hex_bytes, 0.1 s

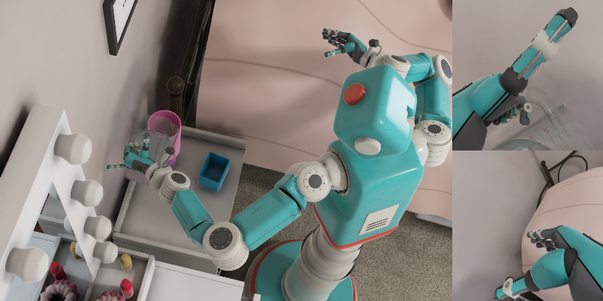R 317 1085 862, -99 12 5, 7 18 98, 63, tips 10 -8 81, 14 69 82, 3 70 83, -8 70 80, -19 69 68. L -123 1272 690, -21 26 94, 97 20 16, 0, tips 81 -13 27, 6 -16 60, 4 -25 44, -6 -25 39, -37 -88 38. Camera 1609, 7 88 47, 100 -8 0

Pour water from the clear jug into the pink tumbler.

800800800800800800000800800800800800800800800800800800800800800800800800800800800800FFF800800800800800800800800800800800800800800800
